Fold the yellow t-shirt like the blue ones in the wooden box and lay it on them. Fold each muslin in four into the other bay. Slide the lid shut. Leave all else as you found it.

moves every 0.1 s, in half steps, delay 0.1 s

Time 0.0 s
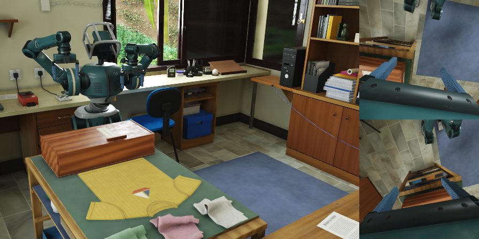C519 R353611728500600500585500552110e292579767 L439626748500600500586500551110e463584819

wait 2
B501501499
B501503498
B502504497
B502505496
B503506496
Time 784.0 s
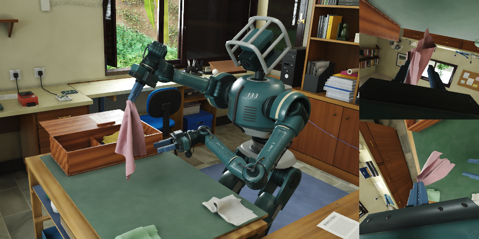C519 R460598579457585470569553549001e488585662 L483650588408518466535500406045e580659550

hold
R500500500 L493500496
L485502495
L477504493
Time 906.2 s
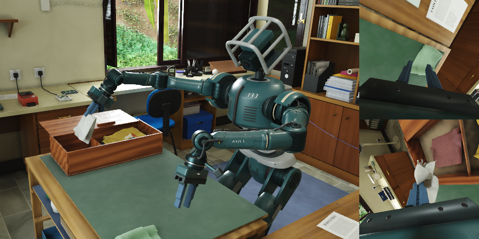C519 R400633627443577471568564535003e481605697 L509658492474593473434462434035e598607518

R434540511494480512500
R445548508495486511500
R458554503496492507500
R473558500498496504500
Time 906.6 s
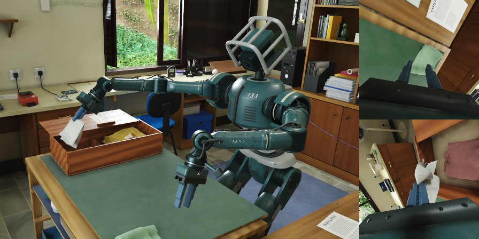C519 R387641630442571461559570540003e480610694 L509658492474593473434462434035e598607518

R483558498498498504500
R490550497
R494538499
R499520497
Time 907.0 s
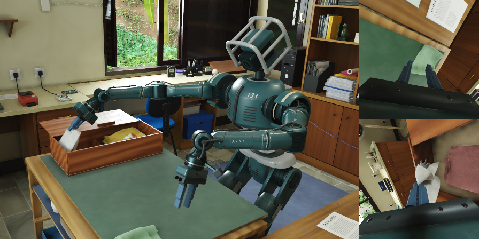C519 R383653630441569459556572541003e480616690 L509658492474593473434462434035e598607518

hold
hold
hold
hold
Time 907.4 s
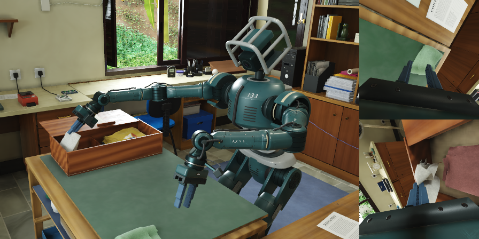C519 R383655629441569459556572540003e480617690 L509658492474593473434462434035e598607518

hold
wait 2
R500506500498500499500
R501512503
R503518504e499500506
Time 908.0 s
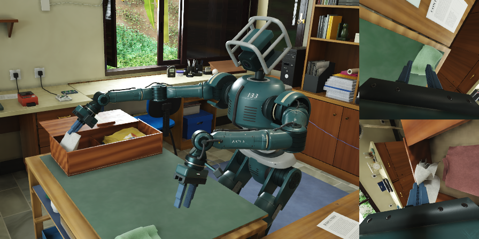C519 R383657630441569458557572540003e480618690 L509658492474593473434463434035e598607518

R504522504
R508522506501500498500
R513524509502500496500
R519522512504500496500
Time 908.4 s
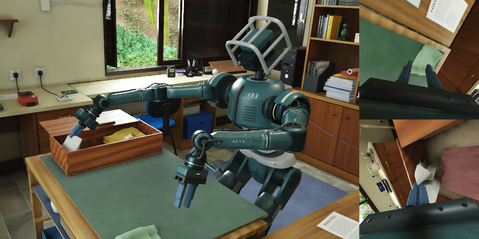C519 R384661631442570458558571540003e480618691 L509658492474593473434462434035e598607518

R521522515505500494500
R523520516506500492500
R523520516505500489500
R523522516508500488500
